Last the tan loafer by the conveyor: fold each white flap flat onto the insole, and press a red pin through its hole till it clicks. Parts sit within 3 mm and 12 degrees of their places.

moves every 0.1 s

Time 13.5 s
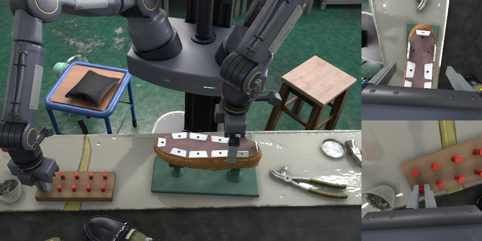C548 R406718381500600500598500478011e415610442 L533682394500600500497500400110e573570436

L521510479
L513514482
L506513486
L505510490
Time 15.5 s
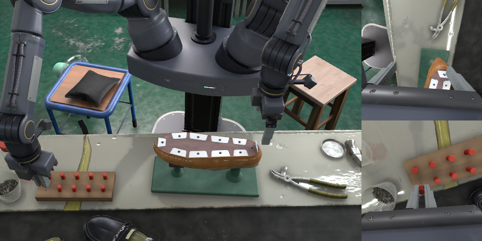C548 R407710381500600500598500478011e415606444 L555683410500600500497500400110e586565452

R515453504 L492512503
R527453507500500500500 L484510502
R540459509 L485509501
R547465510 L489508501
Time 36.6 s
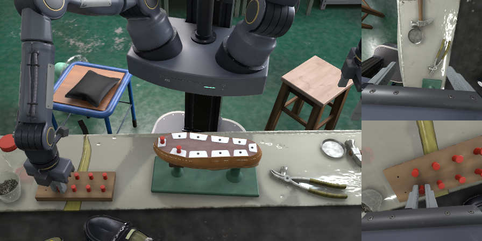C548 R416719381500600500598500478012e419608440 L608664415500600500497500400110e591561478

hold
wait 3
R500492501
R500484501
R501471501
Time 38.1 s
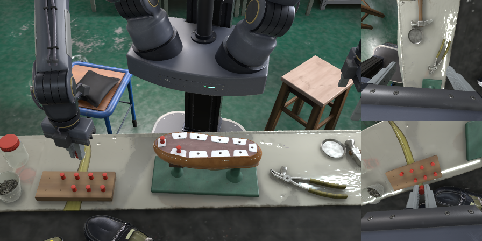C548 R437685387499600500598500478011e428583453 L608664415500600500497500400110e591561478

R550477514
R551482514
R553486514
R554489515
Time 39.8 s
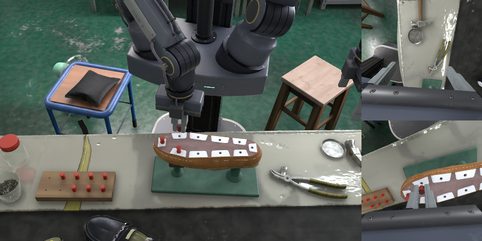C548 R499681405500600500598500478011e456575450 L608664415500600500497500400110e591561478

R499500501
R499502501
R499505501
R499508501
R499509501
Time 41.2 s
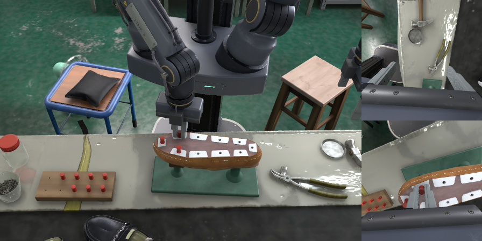C548 R499687405500600500597500478011e458577447 L608664416500600500497500400110e591561478

R499508501
R499504501
R499500501
R499499501 L499499500
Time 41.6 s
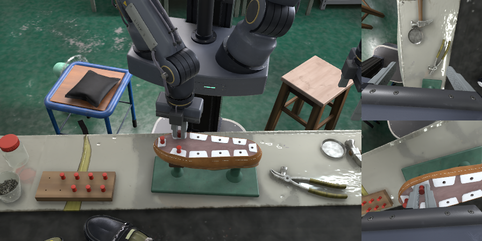C548 R499687405500600500598500478011e457577448 L608664415500600500497500400110e591561478

hold
hold
hold
R499499501500500500514
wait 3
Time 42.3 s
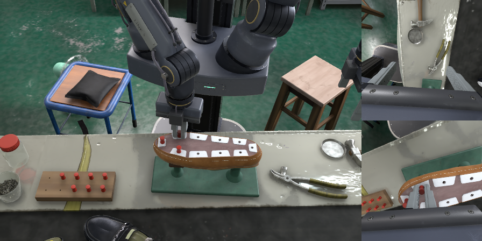C548 R499687405500600500598500478017e457577448 L608664415500600500497500400110e591561478

hold
hold
R500495501
R500488501
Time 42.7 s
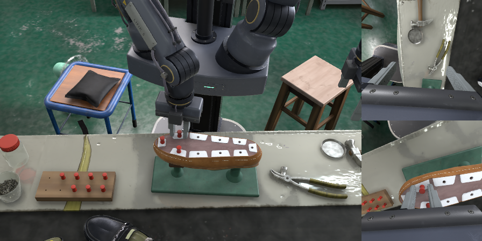C548 R499686405500600500597500478025e457577448 L608664415500600500497500400110e591561478

R497481501
R491476500
R479478498
R464487496
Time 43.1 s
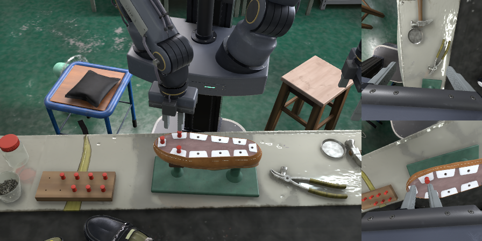C548 R493677404500600500598500478025e453573453 L608664415500600500497500400110e591561478

R452497495
R445501493
R440502492
R440504492e471506508
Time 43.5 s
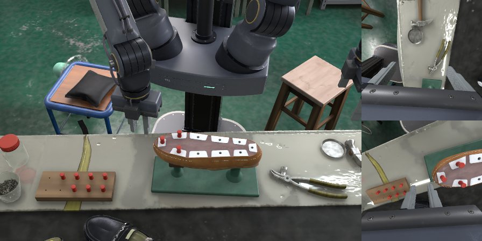C548 R471678400500600500598500478025e443573457 L608664415500600500497500400110e591561478

R441506493
R441508493
R443511493
R443516492
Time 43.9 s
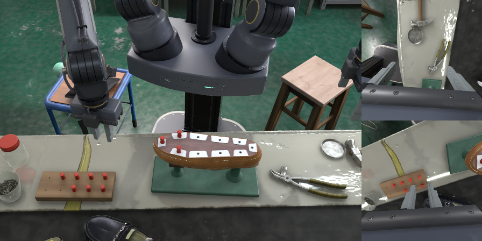C548 R447681397500600500598500478025e433576458 L608664415500600500497500400110e591561478

R444523493
R447527493
R450531494
R454534494
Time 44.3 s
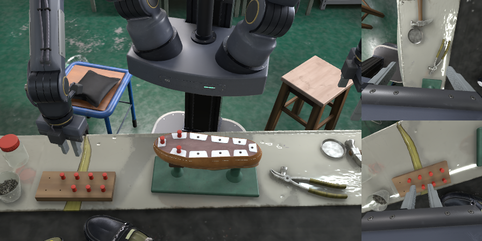C548 R426693393500600500598500478025e424584455 L608664415500600500497500400110e591561478

R462538496
R472541497
R485537498
R493528499
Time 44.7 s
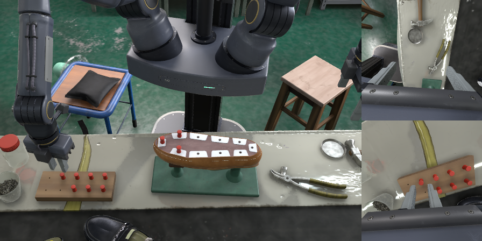C548 R416709391500600500598500478025e418595449 L608664415500600500497500400110e591561478

R498516500
R501506501
hold
hold
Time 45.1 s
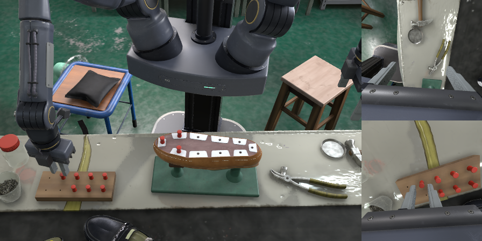C548 R416712391500600500598500478025e418598447 L608664415500600500497500400110e591561478

R500499501
R500501501
R500504501
R500508501
R500513501
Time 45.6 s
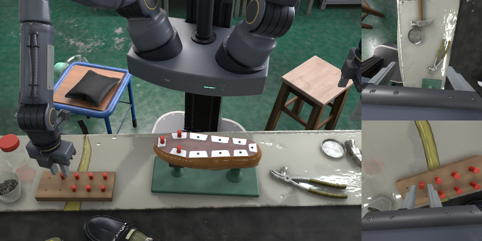C548 R416714391500600500598500478025e418599446 L608664415500600500497500400110e591561478

R500514501
R500511501
R500506501
hold
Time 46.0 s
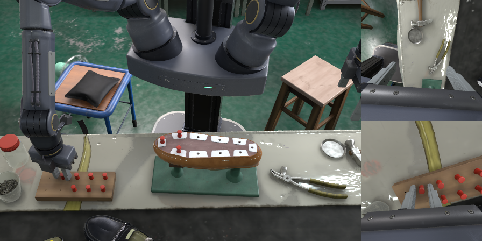C548 R416718391500600500598500478025e417602445 L608664415500600500497500400110e591561478

hold
hold
R500499500500500500475
Re496502502
hold
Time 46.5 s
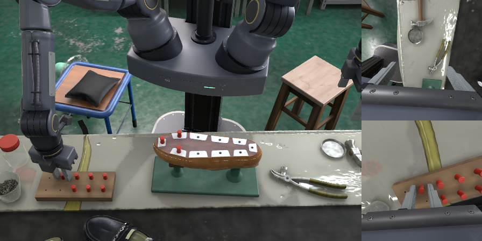C548 R416718391500600500598500478020e417602445 L608664415500600500497500400110e591561478

hold
R500499501
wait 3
R500492501
R500483500
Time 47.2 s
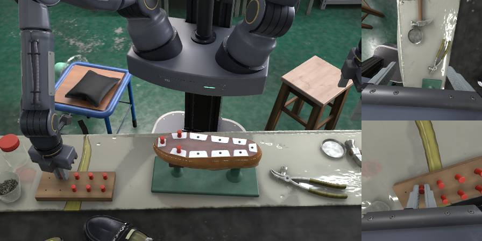C548 R416718391500600500597500478011e416602445 L608664415500600500497500400110e591561478

R502469500
R505458501
R514452501
R525451500
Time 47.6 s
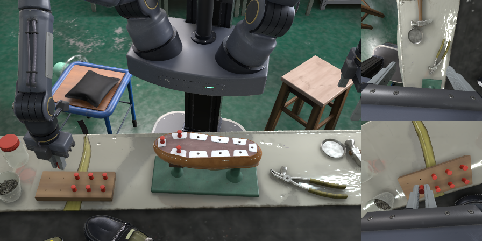C548 R418702391500600500597500478011e419592451 L608664415500600500497500400110e591561478

R537455499
R544460499
R548466500
R551469500
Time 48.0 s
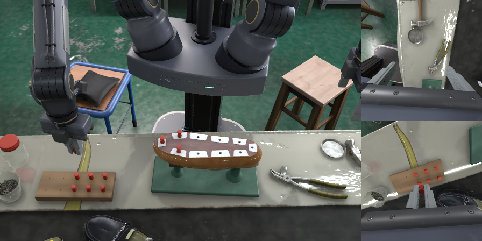C548 R435686391499600500598500478011e427582455 L608664415500600500497500400110e591561478

R555473500
R555479499
R559484498
R558490499
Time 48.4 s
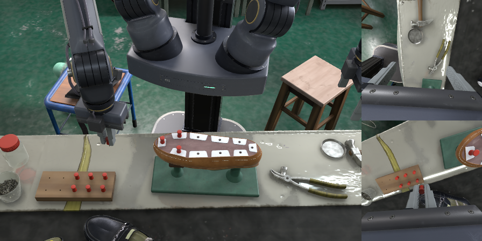C548 R458677391499600500597501478011e437577454 L608664415500600500497500400110e591561478

R559493499e522500488
R560495499
R558497499
R559497499
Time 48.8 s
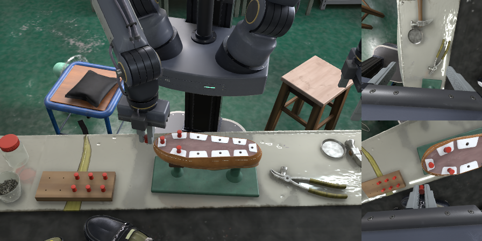C548 R482675391499600500597501478011e448577449 L608664415500600500497500400110e591561478

R560497499
R557499499
R549504499
R538510500
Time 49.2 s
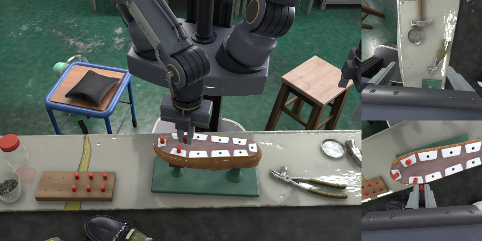C548 R505675390499600500597501478011e461580444 L608664415500600500497500400110e591561478

R521514500
R509515501
R501510501
hold
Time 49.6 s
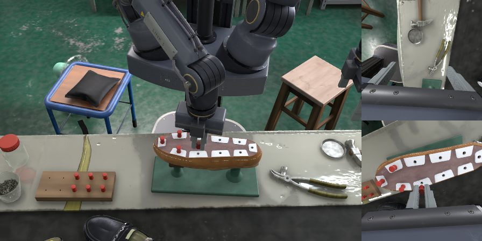C548 R511681390500600500598501478011e466583441 L608664415500600500497500400110e591561478

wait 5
R499499501
hold
R499499501
hold
hold
R500503501
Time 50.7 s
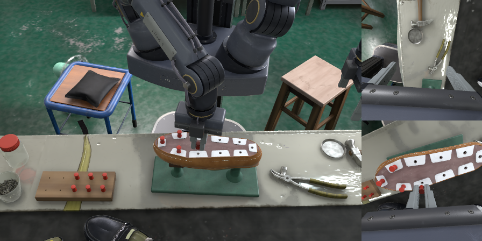C548 R511681390500600500598500478011e466583441 L608664415500600500497500400110e591561478

R500506501
R500509501
R499511501
R499514501
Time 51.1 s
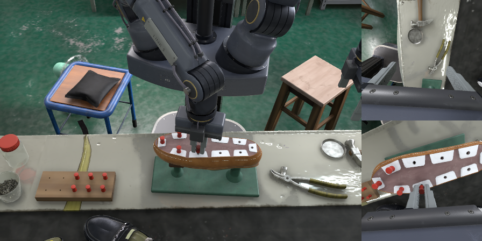C548 R511684390500600500598500478011e467584440 L608664415500600500497500400110e591561478

R499516501
R499519501
R499520501
R499520501
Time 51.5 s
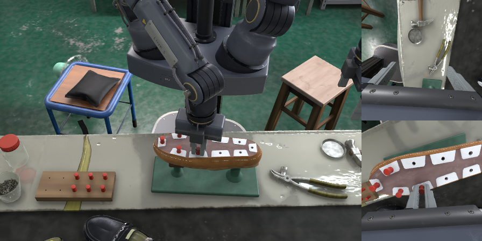C548 R511686390500600500597500478011e467585439 L608664416500600500497500400110e591561478

hold
hold
R499511501
R499507501
R499503501
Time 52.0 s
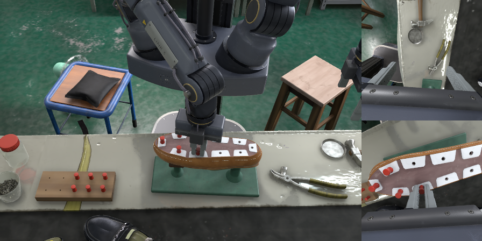C548 R511687390500600500597500478011e467585439 L608664415500600500497500400110e591561478

R499499501
R499498501
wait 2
R499498501500499500514
hold
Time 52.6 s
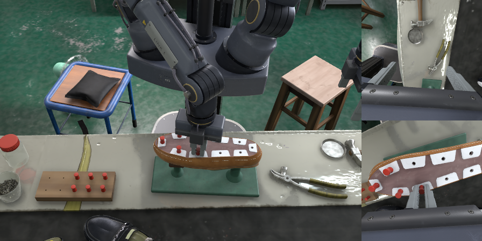C548 R511687390500600500598500478011e467585439 L608664415500600500497500400110e591561478

hold
hold
hold
hold
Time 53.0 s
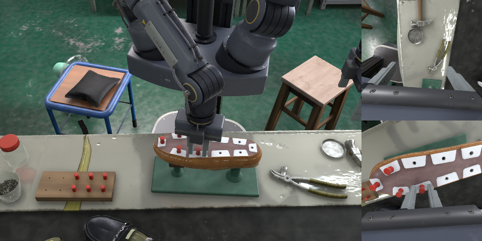C548 R511686390500600500598500478025e467585439 L608664415500600500497500400110e591561478

R500496501
R500490501
R497482501e493495505
R493476501
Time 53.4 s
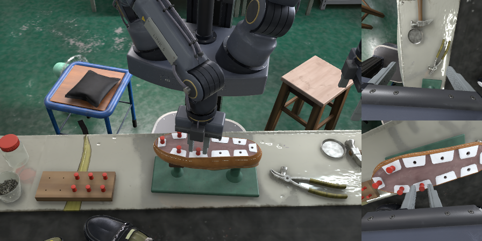C548 R511683390500600500598500479025e466584440 L608664415500600500497500400110e591561478

R481478499
R469486498
R456495498
R449499497
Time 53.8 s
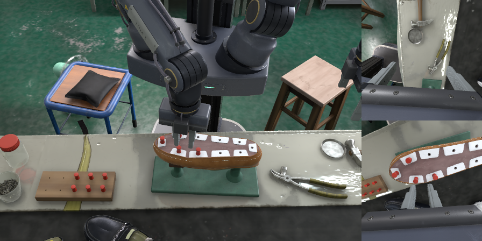C548 R500676389500600500598500479025e458580444 L608664415500600500497500400110e591561478

R445500496
R443501497
R443502497
R444503496
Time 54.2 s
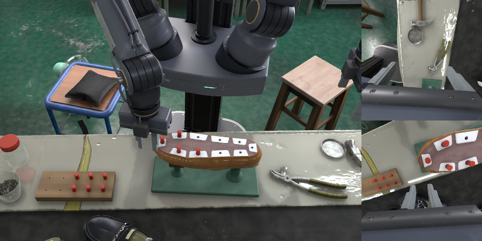C548 R477677387500600500598500479025e446579448 L608664415500600500497500400110e591561478

R444505496
R445507496
R447512497e474510502
R448518497
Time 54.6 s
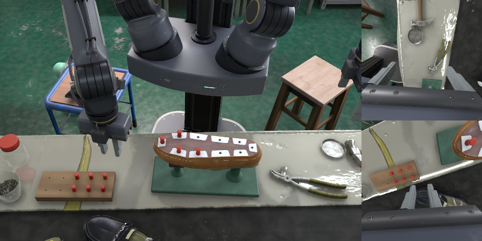C548 R455680384500600500598500479025e436582449 L608664415500600500497500400110e591561478

R452525497
R454529497
R458533497
R460537498
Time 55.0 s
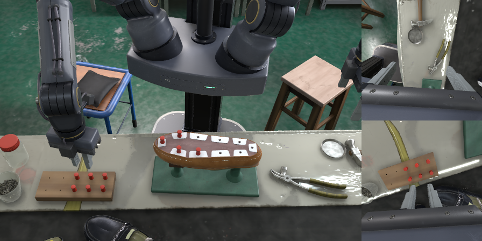C548 R435692382500600500598500479025e427589447 L608664415500600500497500400110e591561478

R470538498
R479539499
R490533500
R495525501
